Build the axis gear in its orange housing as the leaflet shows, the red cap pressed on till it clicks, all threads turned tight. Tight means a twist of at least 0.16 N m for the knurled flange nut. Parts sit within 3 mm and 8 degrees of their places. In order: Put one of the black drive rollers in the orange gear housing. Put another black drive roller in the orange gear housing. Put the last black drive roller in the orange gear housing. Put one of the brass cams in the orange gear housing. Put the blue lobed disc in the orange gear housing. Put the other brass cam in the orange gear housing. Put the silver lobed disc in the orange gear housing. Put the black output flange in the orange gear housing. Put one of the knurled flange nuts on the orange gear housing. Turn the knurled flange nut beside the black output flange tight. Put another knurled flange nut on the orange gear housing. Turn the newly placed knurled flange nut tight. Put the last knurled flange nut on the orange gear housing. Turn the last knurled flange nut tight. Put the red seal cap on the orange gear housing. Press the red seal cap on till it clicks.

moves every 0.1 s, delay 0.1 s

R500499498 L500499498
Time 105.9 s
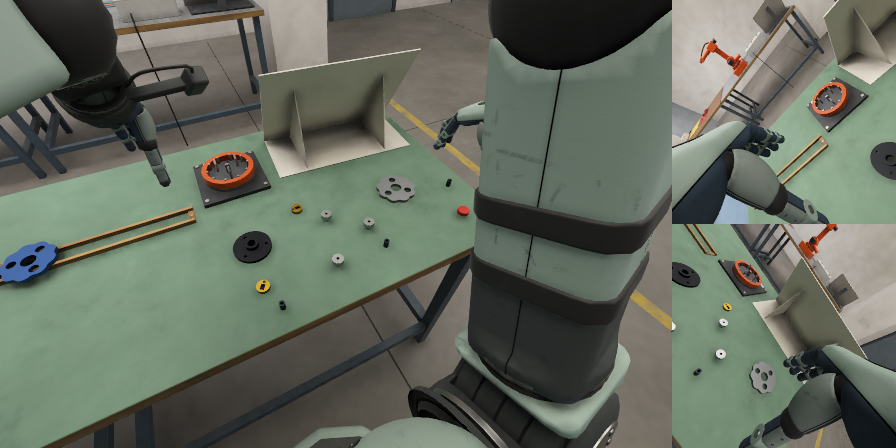C550 R553576352500600499445501583081t513490603i518589604m503590605r489590602e529506289 L438561333500600501555501417081t513510603i518411604m503411605r489410602e444512244 E467549

R500497498 L500498498
R500493499e500494501 L499493499e500495501
R499487499e500488502 L499487499e500488502
R499482498e499482502 L500481498e499482501
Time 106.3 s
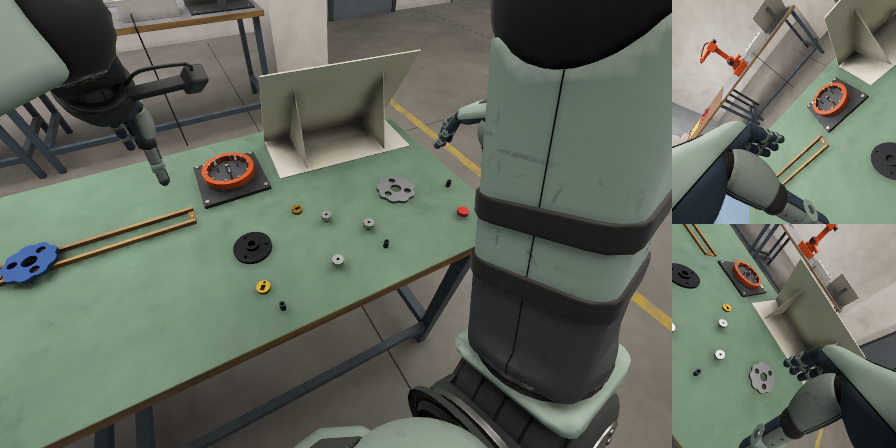C550 R553576352500600499445501583081t513490603i518589604m503590605r489590602e529506289 L438561333500600500555501417081t513510603i518411604m503411605r489410602e444512244 E467549

R500476498e500479500 L500477498e500479501
R500472498e501477499 L500472498e502478501
R500472499e501477499 L500472498e502478501
R500476499e500478501 L500476498e501479501
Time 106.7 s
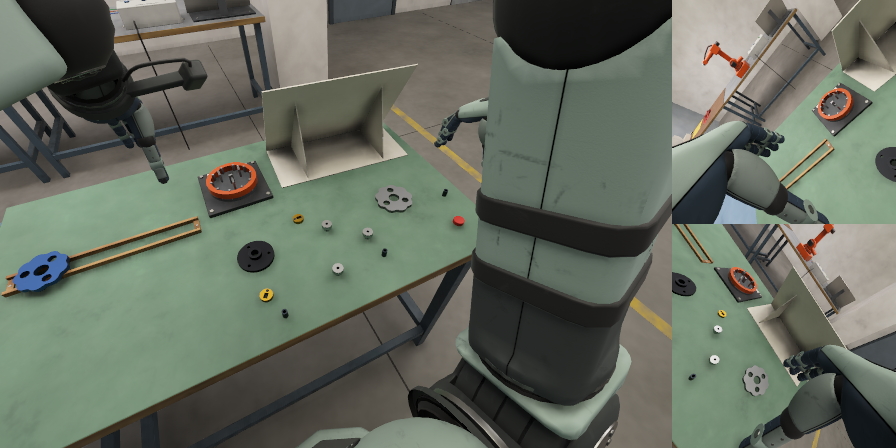C550 R553575352500600499445501583081t513490603i518589604m503590605r489590602e530507289 L438559333500600501555501417081t513510603i518411604m503411605r489410602e444513243 E467549

R500478499e500479501 L499479499e500479501
R499478498e499479501 L499478499e500479501
R499478498e499479501 L500478498e500479501
R500477498e500479501 L500477498e500479501
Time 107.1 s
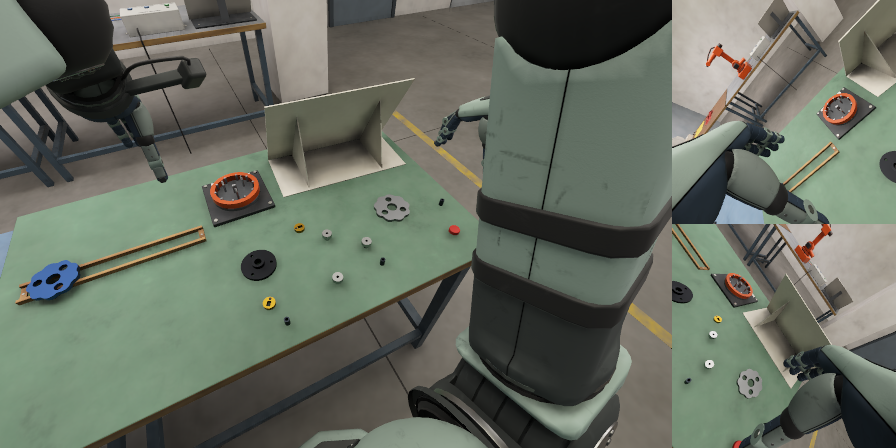C550 R553574352500600499445501583081t513490603i518589604m503590605r489590602e530506288 L438559333500600500555500417081t513510603i518411604m503411605r489410602e445512243 E467549

R500477498e500478501 L500477498e500479501
R500477498e500479501 L500478498e500479501
R500478499e500479501 L500479498e500480501
R500479499e500480502 L499479498e500480502
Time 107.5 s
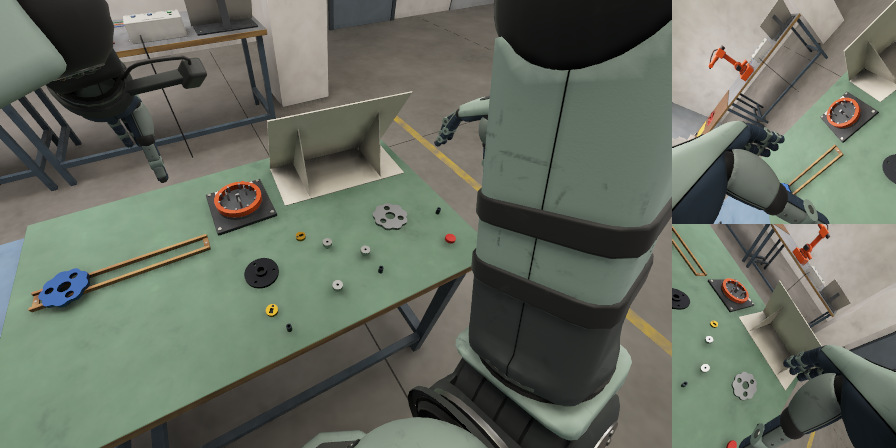C549 R553574352500600499445501583081t513490603i518589604m503590605r489590602e530506288 L438559333500600500555500417081t513510603i518411604m503411605r489410602e445512243 E467549

R499479498e500480502 L499479498e500480502
R499478498e500479501 L500479498e500480502
R500478498e500479501 L500478498e500480502
R500480498e500480502 L500480498e500480502
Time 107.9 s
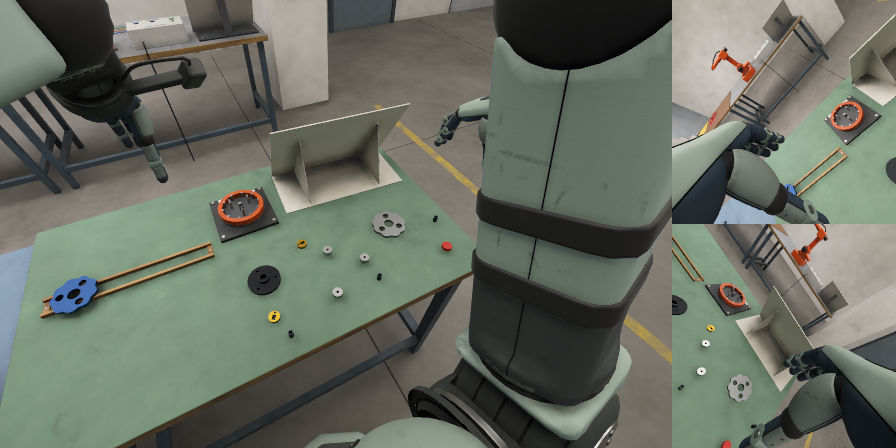C550 R553574352500600499445501583081t513490603i518589604m503590605r489590602e530506288 L438559333500600500555500417081t513510603i518411604m503411605r489410602e445512243 E467549

R500483498e499481504 L500483498e498480502
R500489499e499486504 L499489498e498485502
hold
hold
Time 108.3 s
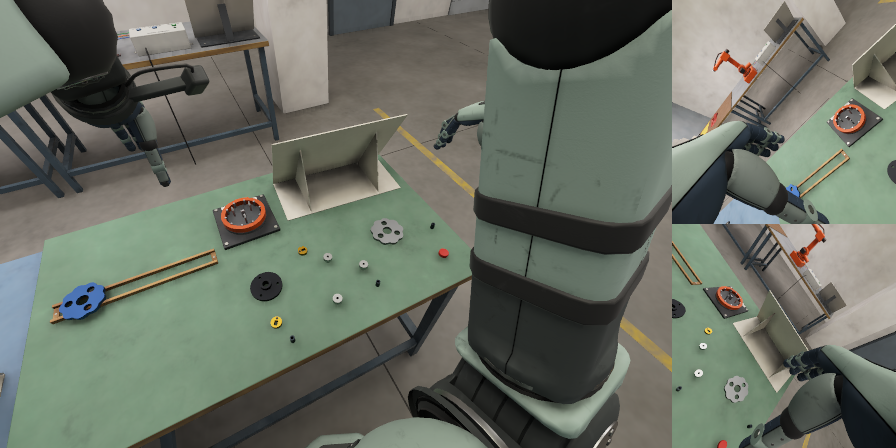C549 R553576352500600499445501583081t513490603i518589604m503590605r489590602e529506289 L438561333500600500555500417081t513510603i518411604m503411605r489410602e444512244 E467549

R499499498
hold
hold
L500499498
B499497501
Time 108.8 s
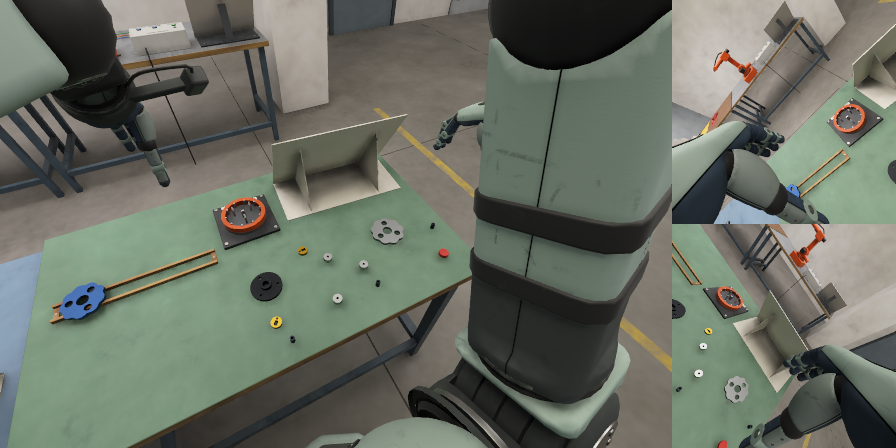C550 R553576352500600499445501583081t513490603i518589604m503590605r489590602e529506289 L438561333500600500555500417081t513510603i518411604m503411605r489410602e444512243 E467549

B498493502
B496487503
B494482503
B492477504
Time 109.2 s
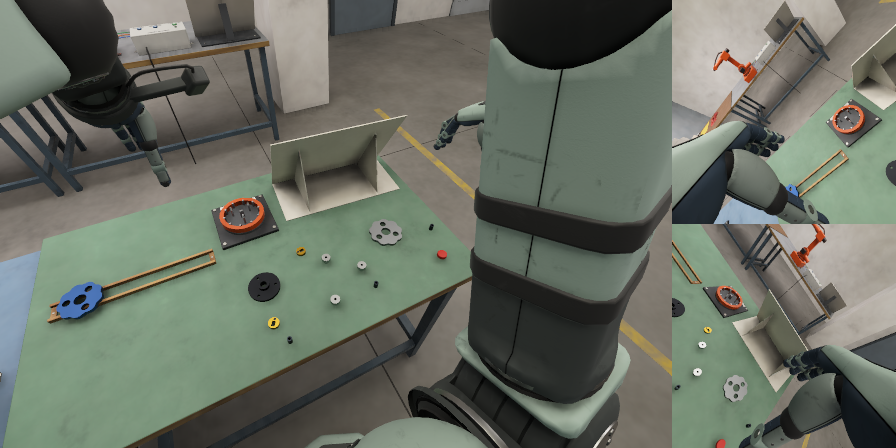C549 R553576352501600499445501583081t513490603i518589604m503590605r489590602e531506289 L438561333500600500555500417081t513510603i518411604m503411605r489410602e445512244 E467549

B491472506
B489467507
B488463508
B486459508
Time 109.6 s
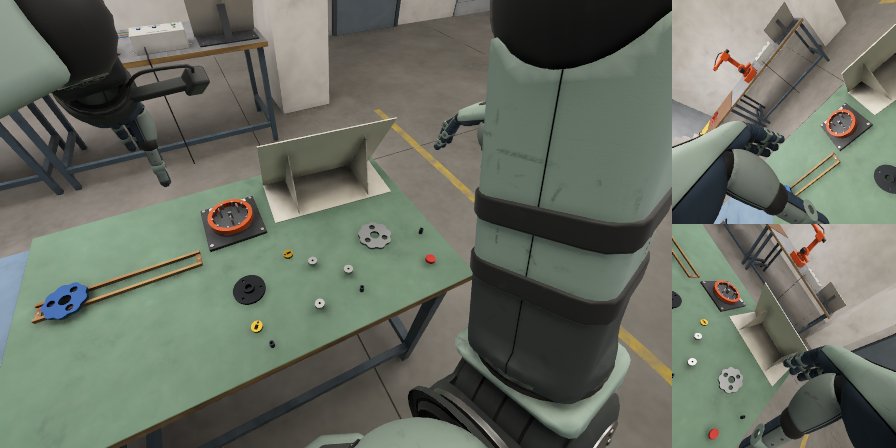C549 R553576352500600499445501583081t513490603i518589604m503590605r489590602e530506289 L438561333500600501555500417081t513510603i518411604m503411605r489410602e445512244 E467549

B485455509
B484451510
B484448511
B482444512
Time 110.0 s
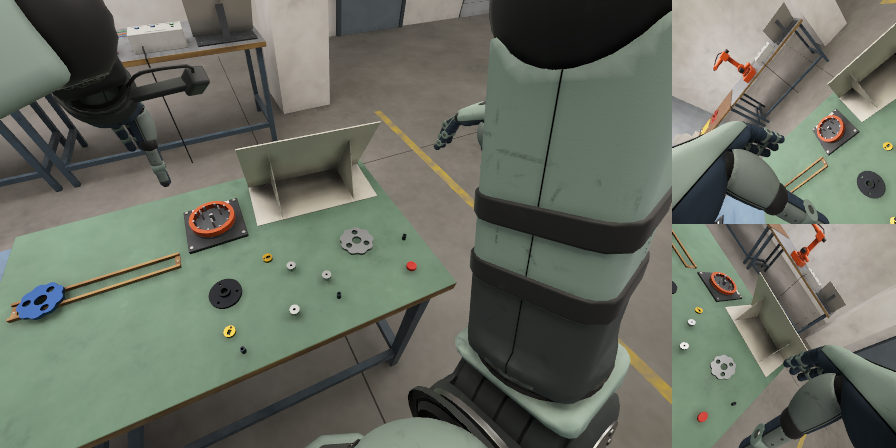C549 R553576352500600499445501583081t513490603i518589604m503590605r489590602e530506289 L438561333500600501555500417081t513510603i518411604m503411605r489410602e444512244 E467549

B481442512
B481441512
B480437513
B479435514
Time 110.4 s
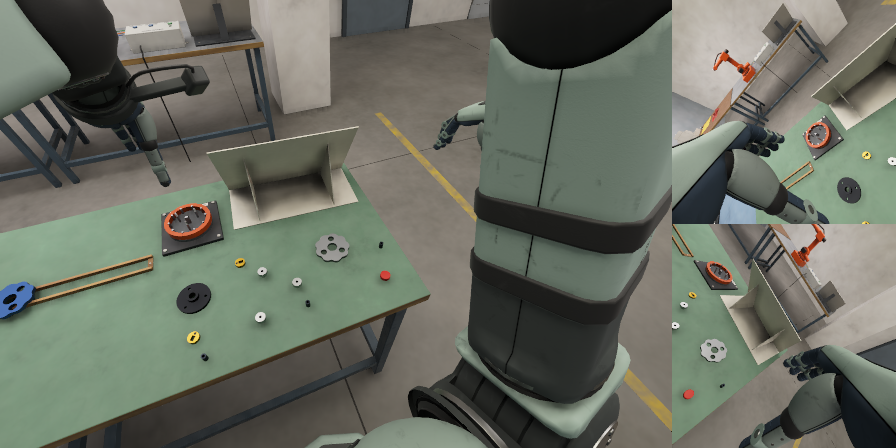C549 R553576352500600499445501583081t513490603i518589604m503590605r489590602e530506289 L438561333500600500555500417081t513510603i518411604m503411605r489410602e445512244 E467549

R501499499 B479435514
B478434514
B479434513
B478434514
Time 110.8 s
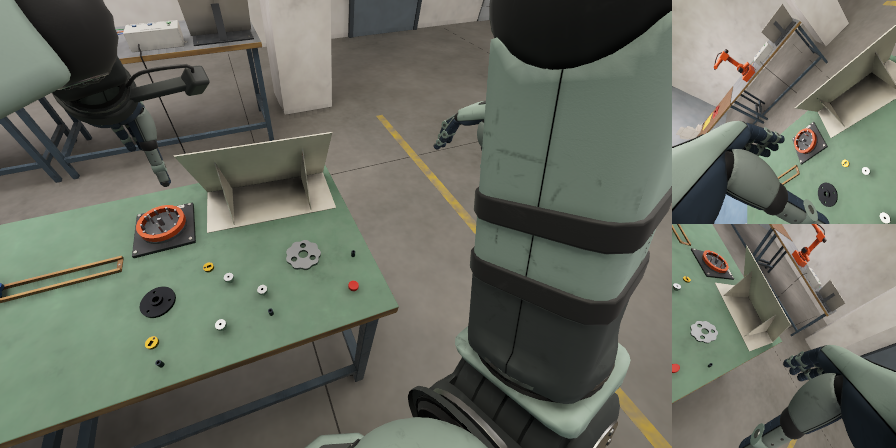C550 R553576352500600499445501583081t513490603i518589604m503590605r489590602e526506288 L438561333500600500555500417081t513510603i518411604m503411605r489410602e440512243 E467549

B479434514
B479435514
B480436513
B480438513
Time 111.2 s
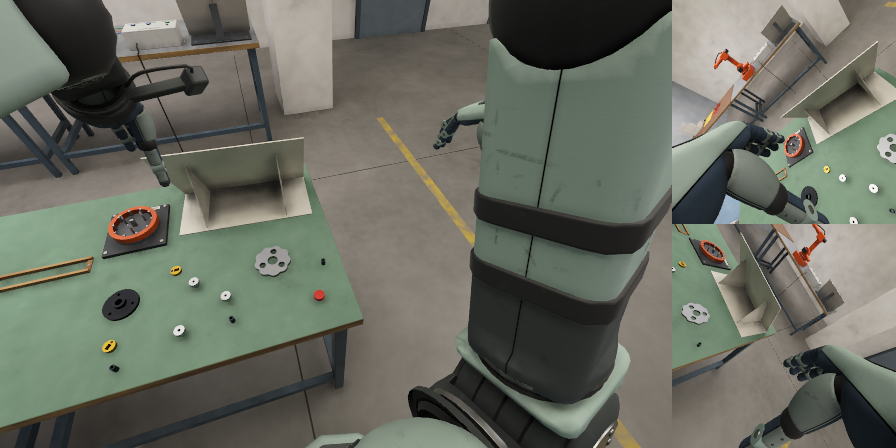C549 R553576352500600499445501583081t513490603i518589604m503590605r489590602e529506289 L438561333500600500555500417081t513510603i518411604m503411605r489410602e444512244 E467549

B481441512
B481443512
B482445511
B483448511
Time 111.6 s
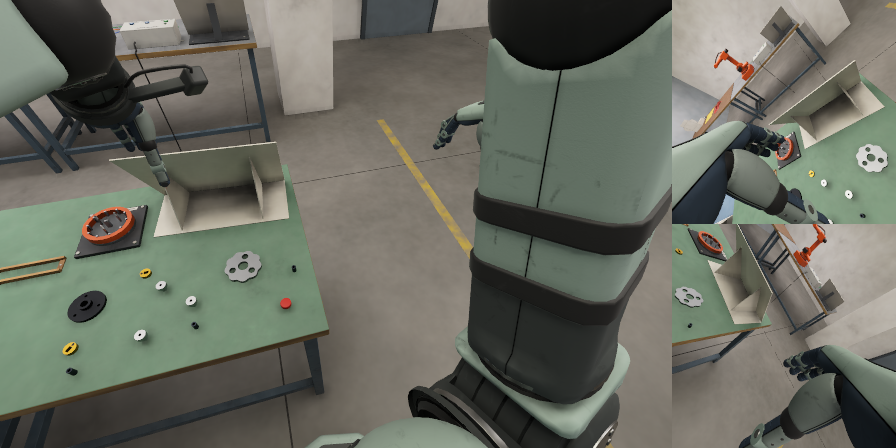C550 R552576352500600499445501583081t513490603i518589604m503590605r489590602e529506289 L438561333500600500555500417081t513510603i518411604m503411605r489410602e444512243 E467549

B485452510
B485455509
B487460508
B488464508
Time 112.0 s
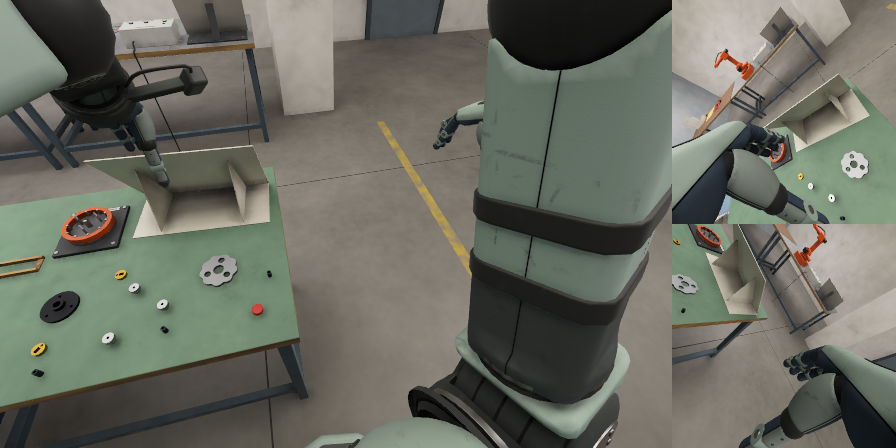C550 R552576352500600499445501583081t513490603i518589604m503590605r489590602e529506289 L438561333500600500555500417081t513510603i518411604m503411605r489410602e443512243 E467549

B490469507
B491474505
B493478504
B494483504
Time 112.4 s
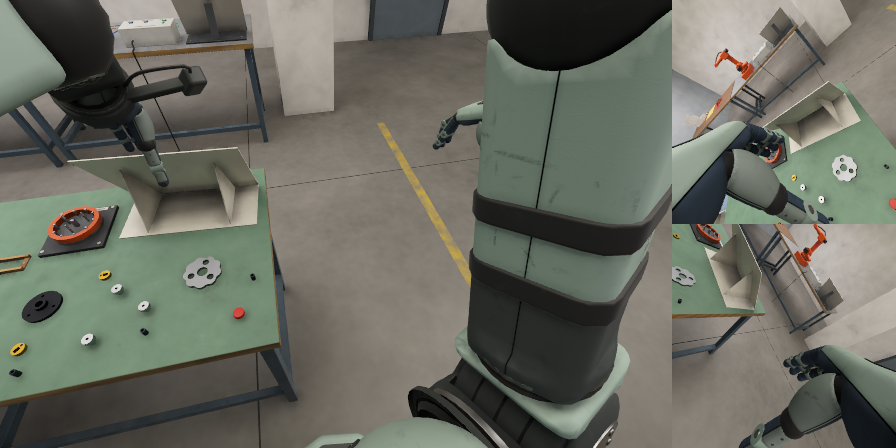C550 R552576352500600499445501583081t513490603i518589604m503590605r489590602e528506289 L438561333500600500555500417081t513510603i518411604m503411605r489410602e443512243 E467549

B496488503
B498494501
B500497502
B500494507
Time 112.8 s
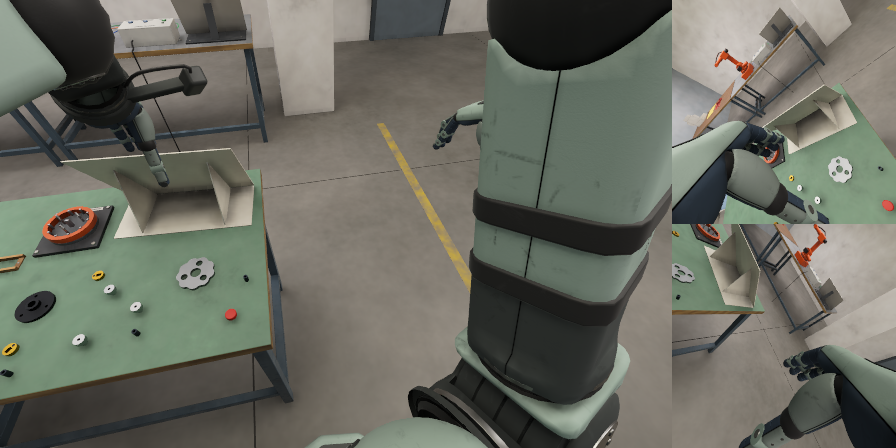C550 R552576352500600499445501583081t513490603i518589604m503590605r489590602e528506289 L438561333500600500555501417081t513510603i518411604m503411605r489410602e443512243 E467549

B500487516
B500478525
B501471533
B501464541
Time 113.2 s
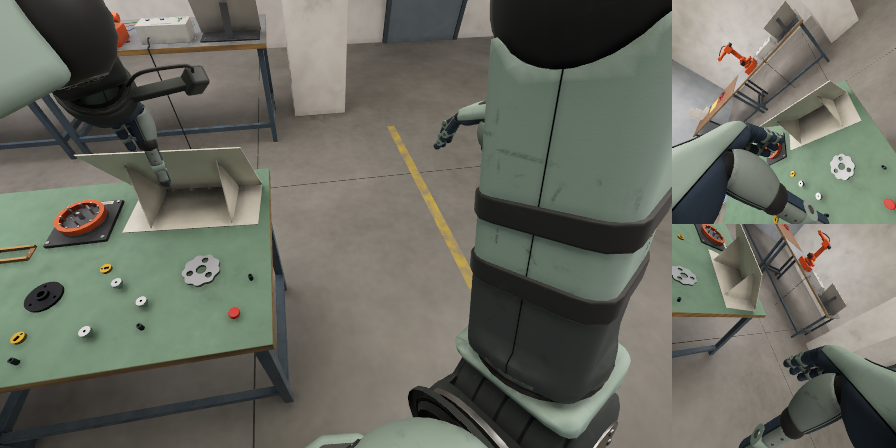C549 R553576352501600499445501583081t513490603i518589604m503590605r489590602e531506290 L438561334500600501555500417081t513510603i518411604m503411605r489410602e445512244 E467549

B502458548
B502452554
B503448559
B503444565
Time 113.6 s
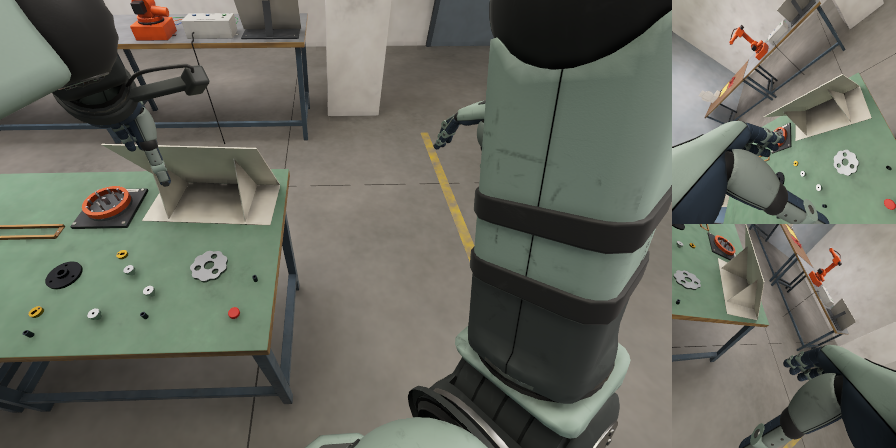C549 R553576352500600499445501583081t513490603i518589604m503590605r489590602e530506290 L438561334500600501555500417081t513510603i518411604m503411605r489410602e444512244 E467549

B504441568
B504438571
B504438570
B504438571
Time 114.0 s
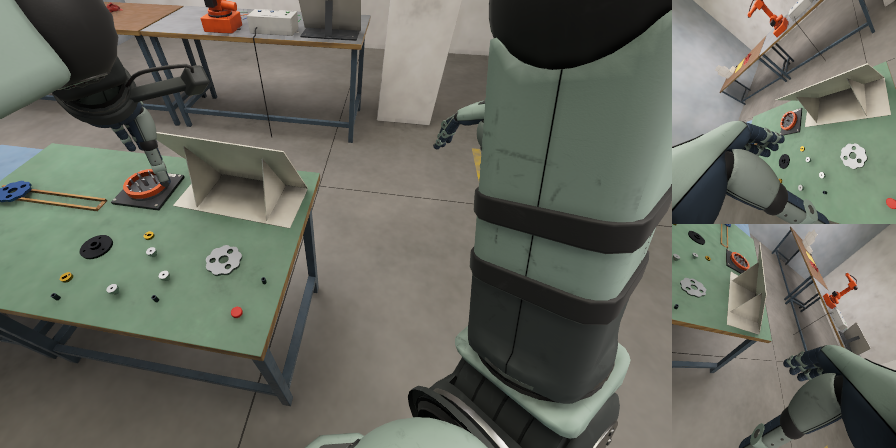C549 R553576352500600499445501583081t513490603i518589604m503590605r489590602e529506289 L438561334500600500555501417081t513510603i518411604m503411605r489410602e444512244 E467549

B504439570
B504441568
B503445564
B503449560
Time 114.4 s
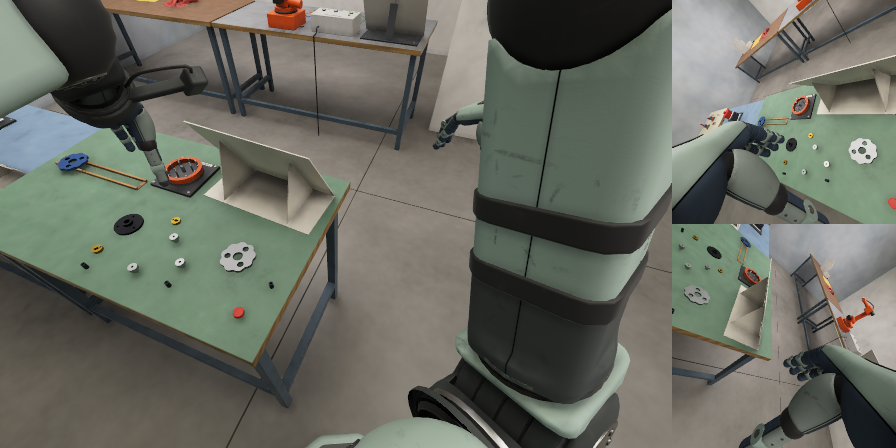C550 R552576352500600499445501583081t513490603i518589604m503590605r489590602e528506287 L438561333500600500555500417081t513510603i518411604m503411605r489410602e441512243 E467549

B503453554
B502459547
B501464540
B501471533
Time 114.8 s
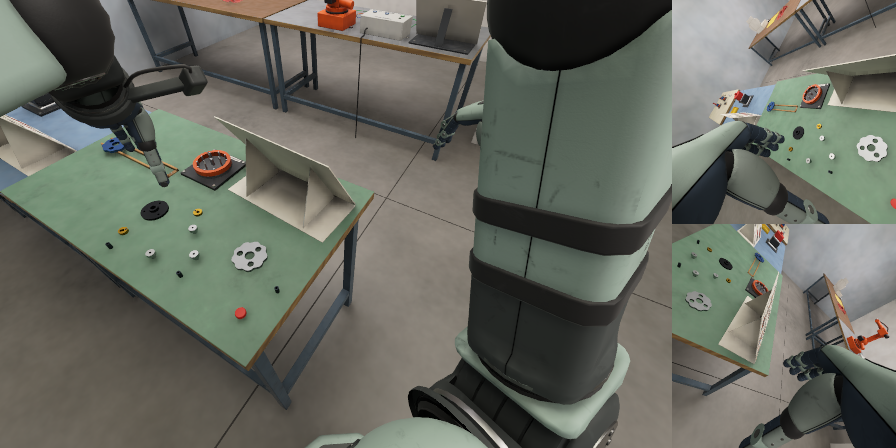C550 R552576352500600499445501583081t513490603i518589604m503590605r489590602e529506288 L438561333500600500555500417081t513510603i518411604m503411605r489410602e443512243 E467549

B501479524
B500487515
B500494507
B500497502
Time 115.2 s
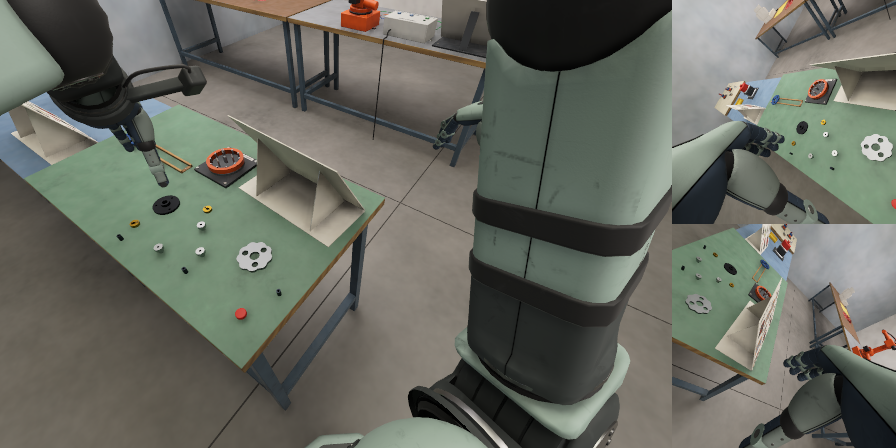C550 R552576352500600499445501583081t513490603i518589604m503590605r489590602e528506288 L438561333500600500555500417081t513510603i518411604m503411605r489410602e443512242 E467549

B500496502
B500491504
B501486506
B501482508
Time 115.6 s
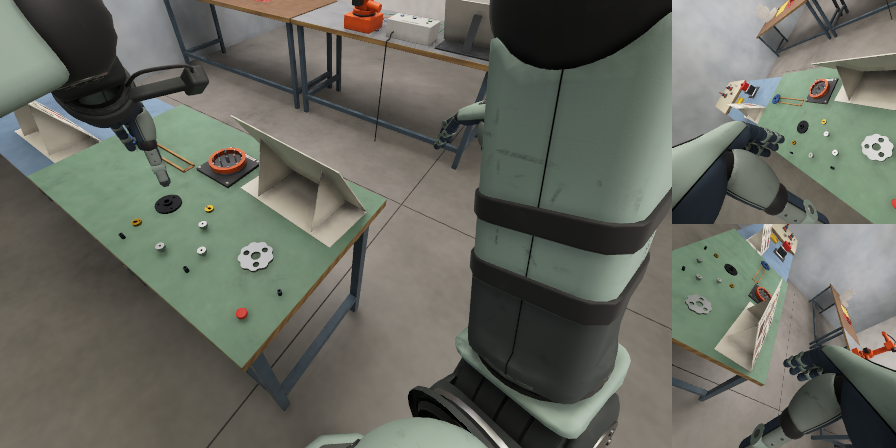C549 R553576352501600499445501583081t513490603i518589604m503590605r489590602e531506290 L438561334500600501555501417081t513510603i518411604m503411605r489410602e445512244 E467549

B501478510
B501475511
B502471513
B502468515
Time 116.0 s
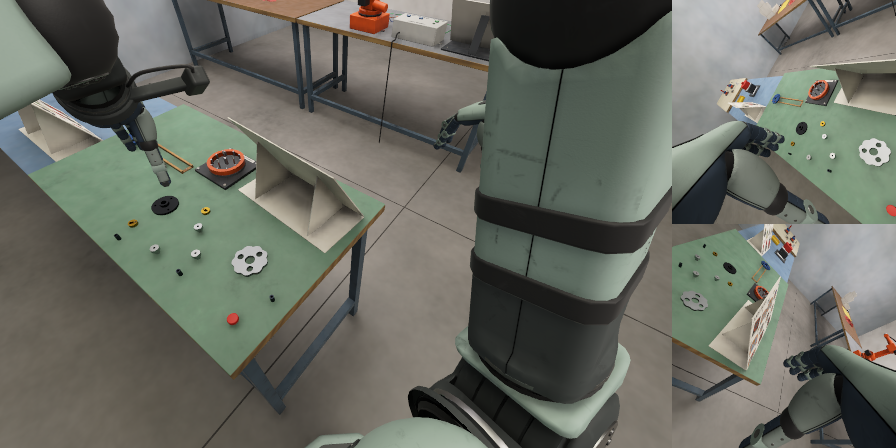C549 R553576352500600499445501583081t513490603i518589604m503590605r489590602e530506289 L438561333500600500555500417081t513510603i518411604m503411605r489410602e444512244 E467549

B502463517
B503460518
B503458519
B503454521
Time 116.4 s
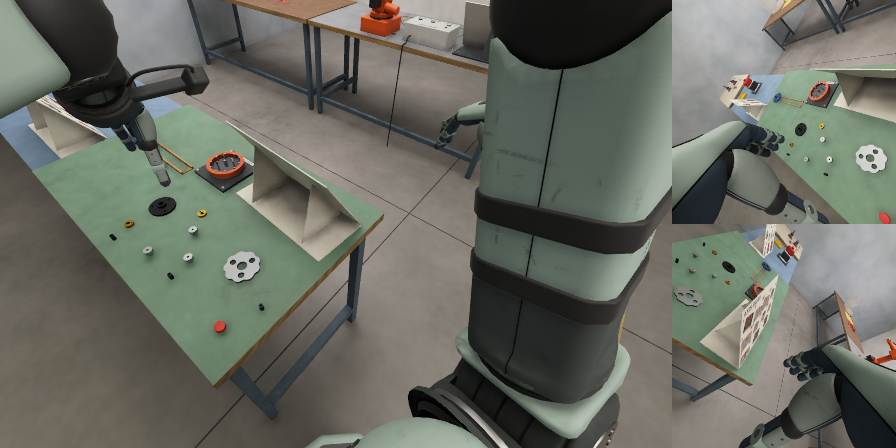C549 R553576352500600499445501583081t513490603i518589604m503590605r489590602e530506289 L438561333500600501555501417081t513510603i518411604m503411605r489410602e444512244 E467549

B503452522
B504449523
B504446524
B504444525
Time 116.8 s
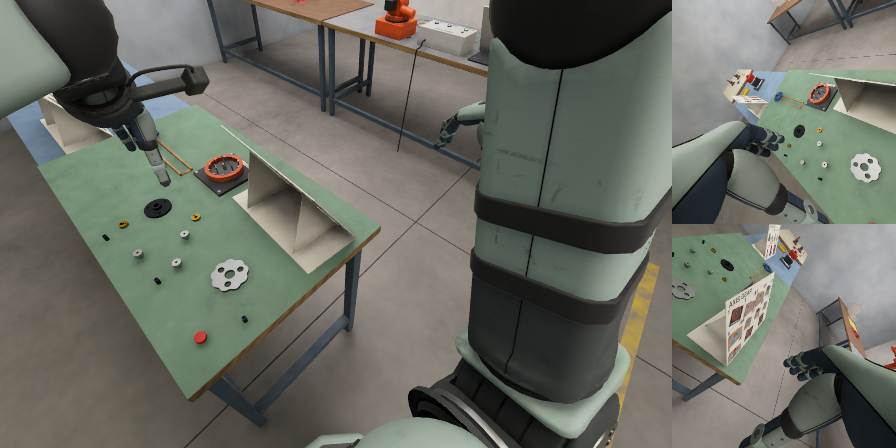C549 R553576352500600499445501583081t513490603i518589604m503590605r489590602e528506288 L438561333500600501555501417081t513510603i518411604m503411605r489410602e442512243 E467549

B504442526
B504439528
B505438528
B505437529
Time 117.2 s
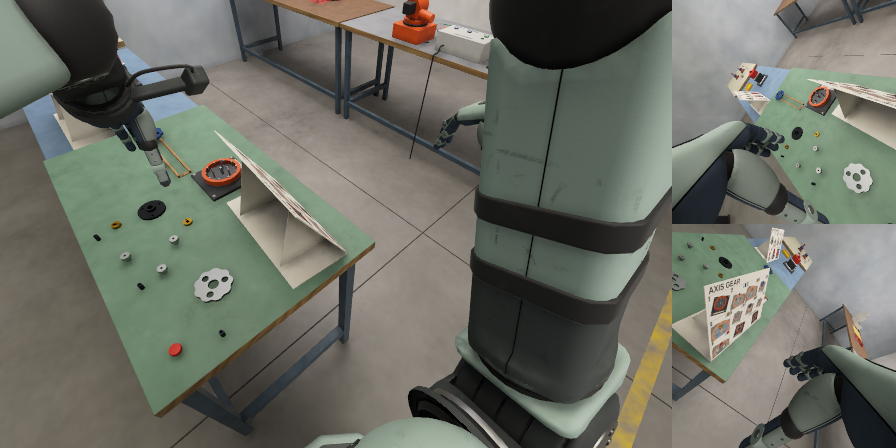C549 R553576352500600499445501583081t513490603i518589604m503590605r489590602e528506287 L438561333500600500555500417081t513510603i518411604m503411605r489410602e442512243 E467549

B505436529
B505434530
B505435529
B505435530
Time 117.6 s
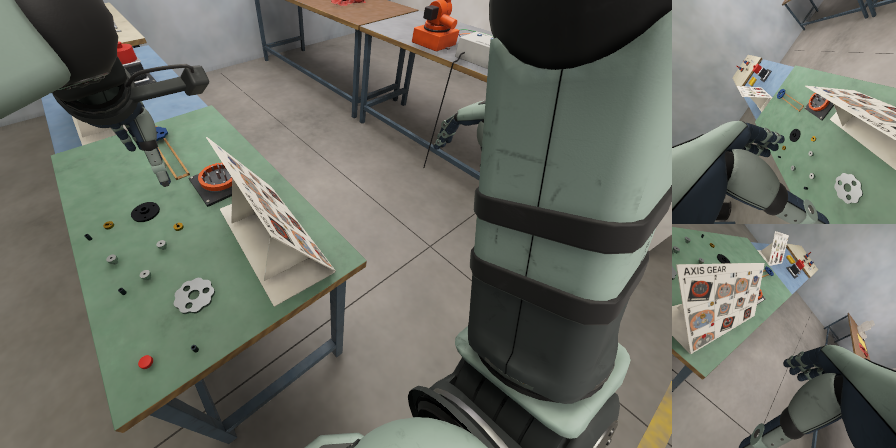C549 R553576352500600499445501583081t513490603i518589604m503590605r489590602e527506287 L438561333500600500555500417081t513510603i518411604m503411605r489410602e441512242 E467549

B505433531
B505434530
B505433530
B505434529
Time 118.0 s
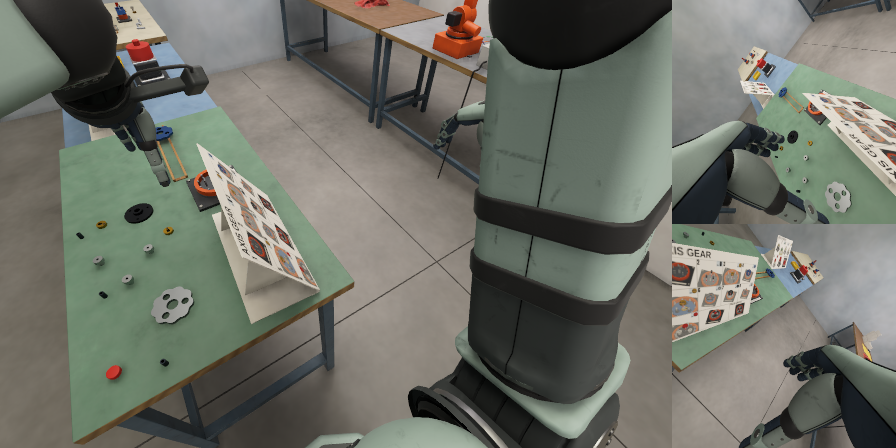C549 R553576352500600499445501583081t513490603i518589604m503590605r489590602e529506289 L438561333500600500555500417081t513510603i518411604m503411605r489410602e444512244 E467549

B505434530
B505436529
B505438529
B505439528
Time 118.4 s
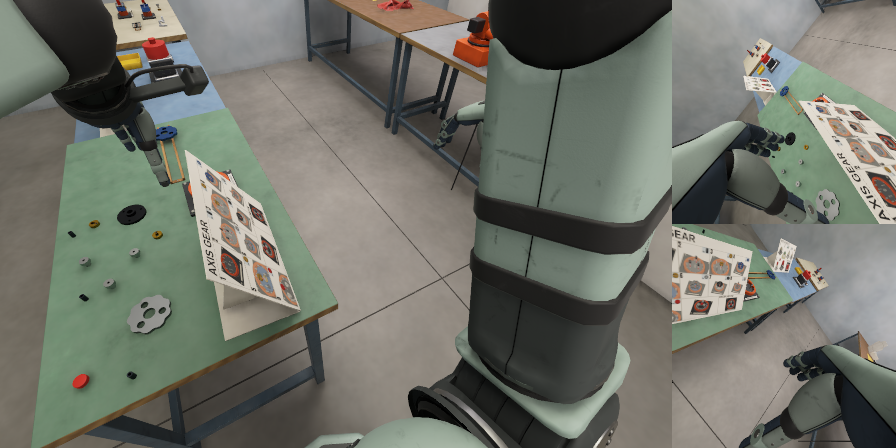C550 R552576352500600499445501583081t513490603i518589604m503590605r489590602e529506289 L438561333500600500555500417081t513510603i518411604m503411605r489410602e443512243 E467549

B504440527
B504443526
B504445525
B504447524
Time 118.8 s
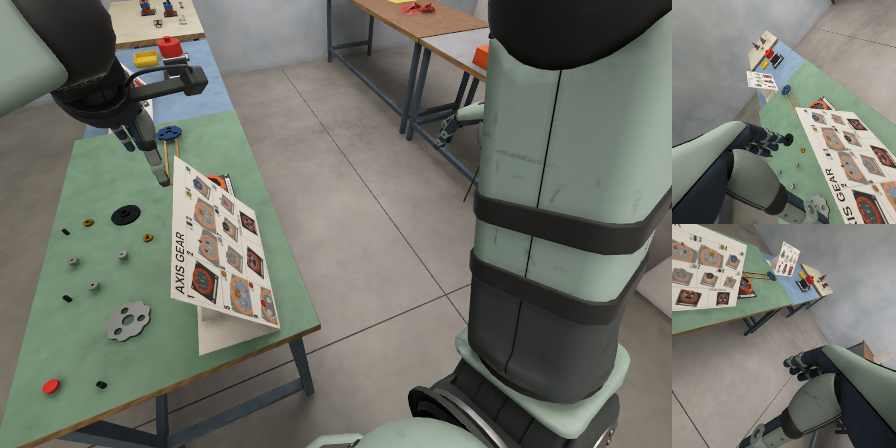C550 R552576352500600499445501583081t513490603i518589604m503590605r489590602e527506287 L438561333500600500555500417081t513510603i518411604m503411605r489410602e441512242 E467549

B503449523
B503452521
B503454521
B503458519
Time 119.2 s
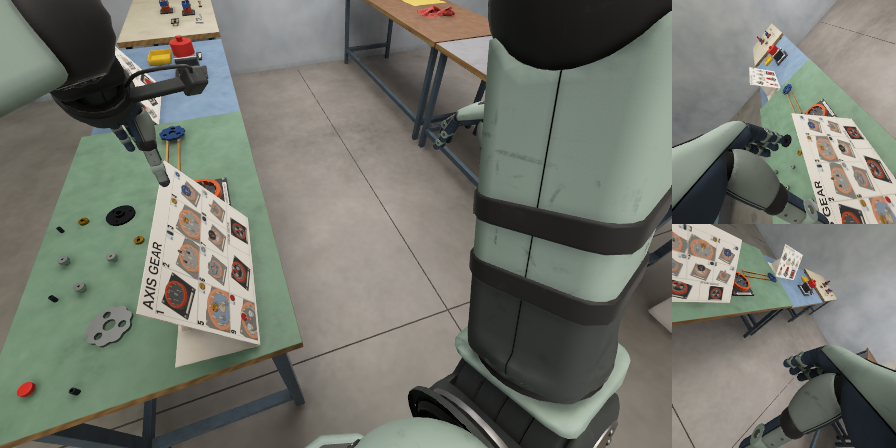C550 R552576352500600499445501583081t513490603i518589604m503590605r489590602e529506289 L438561333500600500555500417081t513510603i518411604m503411605r489410602e443512243 E467549

B503461518
B502464516
B502468515
B502472513
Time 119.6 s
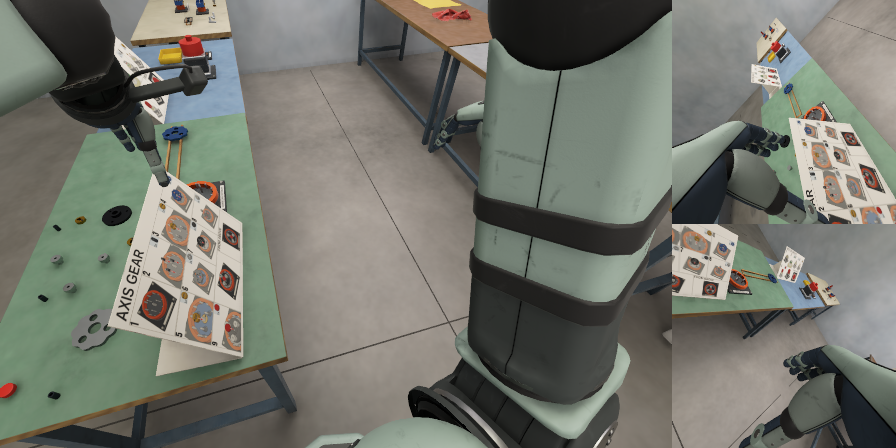C550 R552576352500600499445501583081t513490603i518589604m503590605r489590602e529506289 L438561333500600500555500417081t513510603i518411604m503411605r489410602e443512243 E467549

B502476511
B501479509
B501483507
B501487506
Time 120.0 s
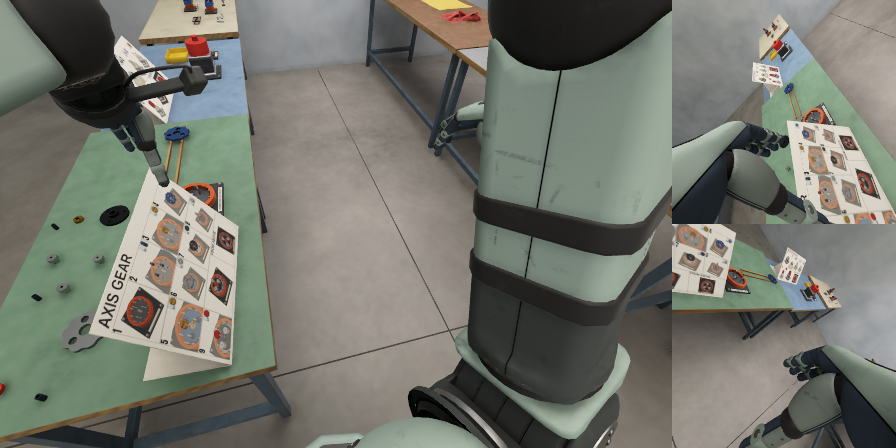C550 R552576352500600499445501583081t513490603i518589604m503590605r489590602e529506289 L438561333500600500555500417081t513510603i518411604m503411605r489410602e443512243 E467549

B500492504
B500495502
hold
hold
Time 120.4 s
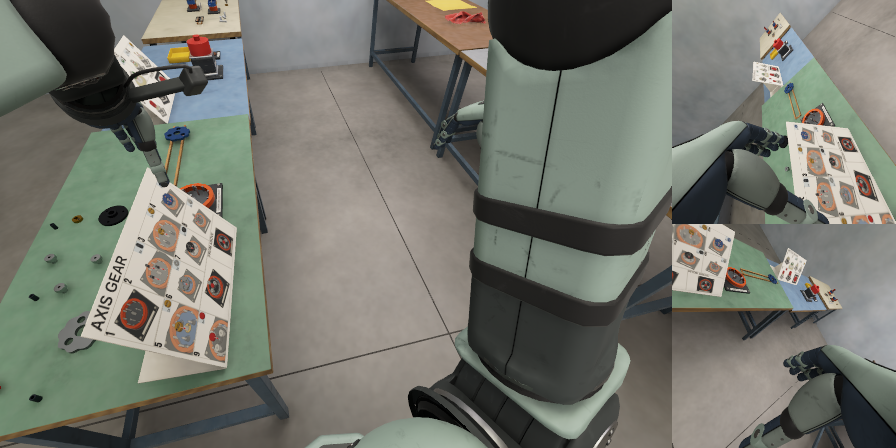C550 R552576352500600499445501583081t513490603i518589604m503590605r489590602e529506288 L438561333500600500555500417081t513510603i518411604m503411605r489410602e443512243 E467549

hold
hold
hold
hold
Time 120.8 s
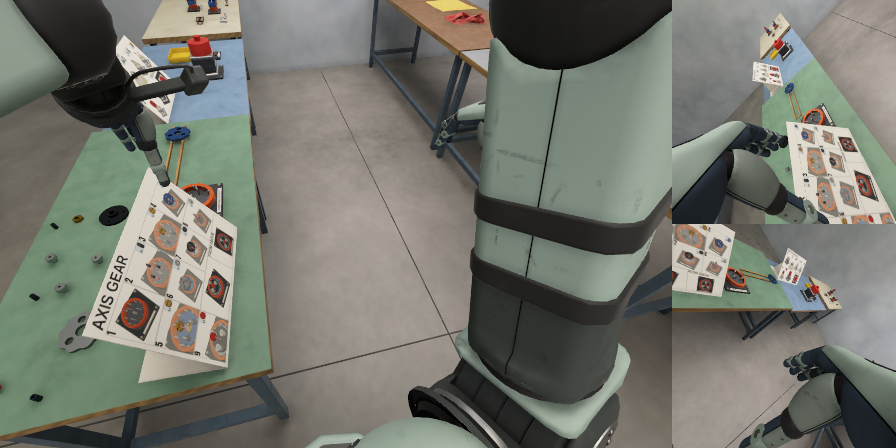C550 R553576352500600499445501583081t513490603i518589604m503590605r489590602e530506289 L438561333500600500555500417081t513510603i518411604m503411605r489410602e444512243 E467549

Li501500500r500507501
Lm501500500r500532497
Li502500500m502500500r501553476
Lr502548460
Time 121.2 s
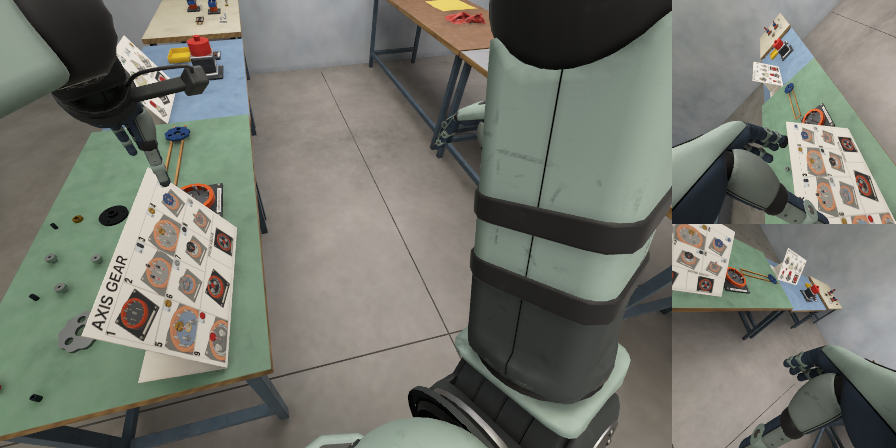C550 R553576352500600499445501583081t513490603i518589604m503590605r489590602e529506289 L438561333500600500555500417081t513510603i519411604m504411605r490441599e444512243 E467549

Lr502525458
Lr501506474
Lr501499490
Lr500500496
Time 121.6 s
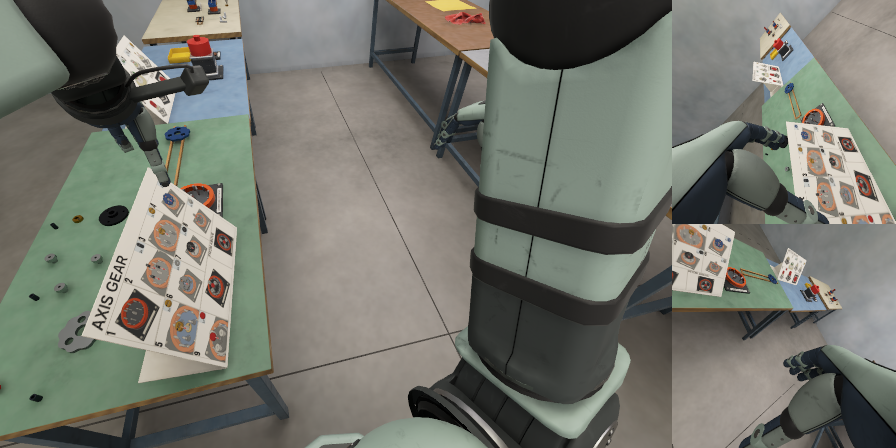C550 R553576352500600499445501583081t513490603i518589604m503590605r489590602e529506289 L438561333500600500555500417081t513511603i520411604m505411605r492466557e444512243 E467549

R499501498 L498501497t500497501i500506501m500503500
R497505499 L494503495t500493501i500510501m500507500
R495511499500501500500 L488507492t500490501i500512501m500510500
R493516500500502500500 L482512489500499500500t500489500i500511500m500511500
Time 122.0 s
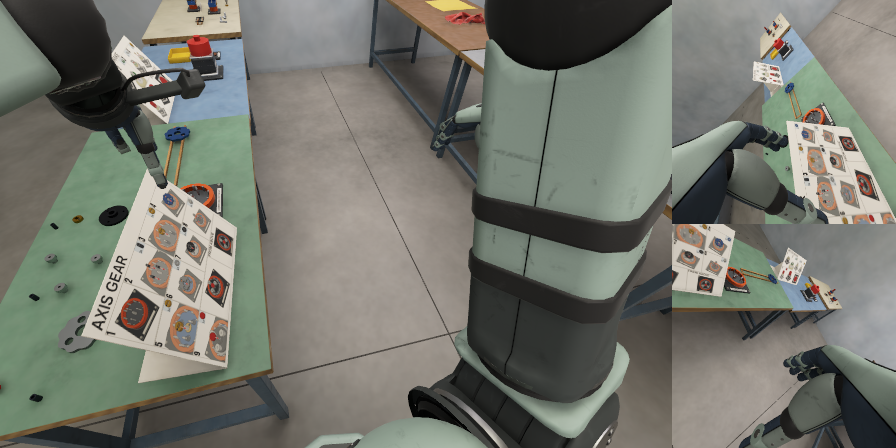C550 R552578352500600499445501584081t513490603i518589604m503590605r489590602e528507290 L436563332500600500555501417073t513504605i520421605m505417605r492466555e441512242 E467549

R490524501500502500500 L474518486t500489500i500511500m500511500
R486534502500502500500 L467524482500499500500t500489500i500511500m500511500
R482544503500503500500 L460528478500499500500t500489500i500511500m500512500
R480553504501505500500 L455532476500498500500t500488500i500511500m500512500
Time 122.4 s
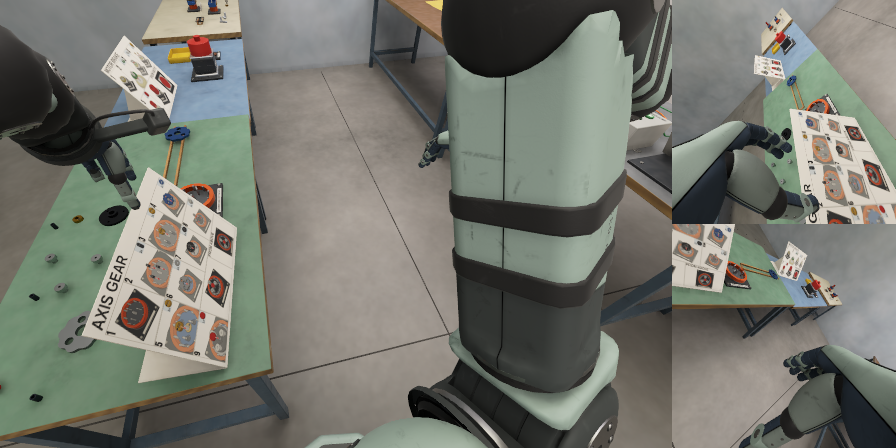C549 R547592354500600499448501586081t513490603i518589604m503590605r489590602e524511296 L423572326499600500556501417047t513491605i520434606m505430605r492466555e430512237 E467549

R478558505501505500500e480527532 L452534474t500489500i500505500m500512500
R478560505500505500500 L452534474500498499500t500490500i500505500m500505500
R478558505500505500500 L453534474t500497500i500504500m500505500
R479555504501504500500 L454535475500498500500t500497500m500503500
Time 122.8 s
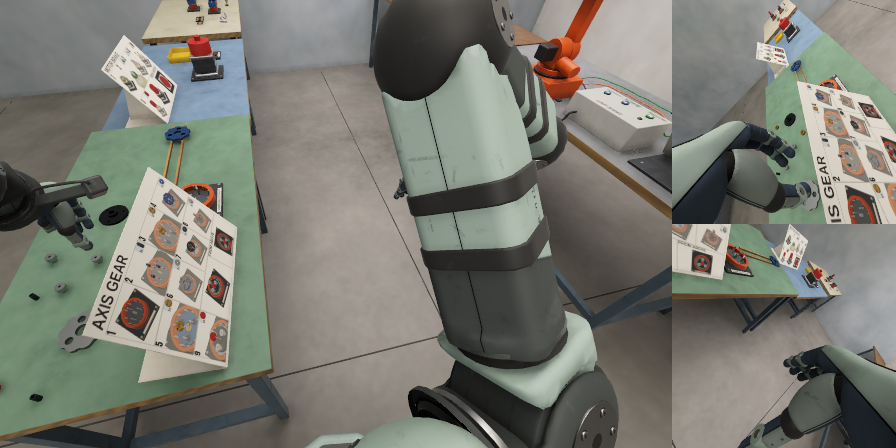C550 R539614356500600499454501589081t513490603i518589604m503590605r489590602e519519306 L406585317500600500559500419028t513481605i520441606m505440605r492466555e419515231 E467549

R482550503501504500500 L456537475t500497499i500503499m500503499
R484543502500504500500e481534519 L457540476500498500500t501485496i499508498m500508497r500499498e467523488
R488532502 L459542478t500499500i501500500m500501500r500499500
R490524502500502500500 L460545478500498500500t500494499i500503500m500503500r500500499
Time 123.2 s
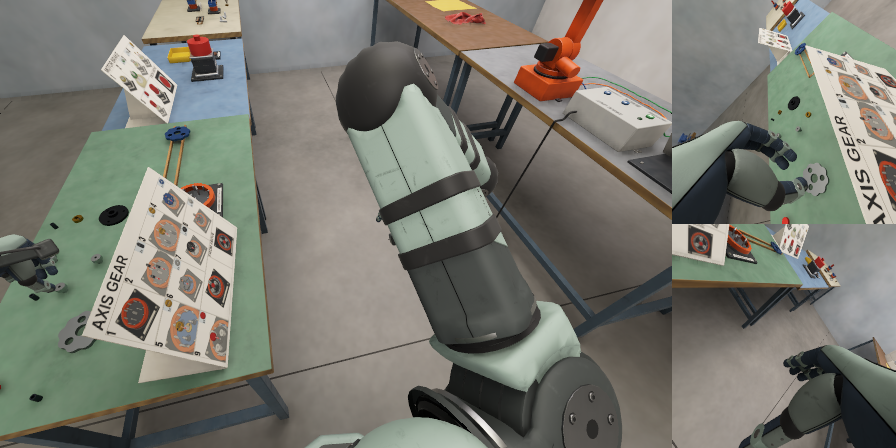C550 R532634357500600498459501591081t513490603i518589604m503590605r489590602e512533316 L387601307500600500560500420014t513473603i519447604m505446604r492466554e405522225 E467549

R495514501 L462546479t499506502i501496501m500497502r500500501
R498505499 L465546480501499501500
L465548480501499501500r500500501
L465548481501498500500
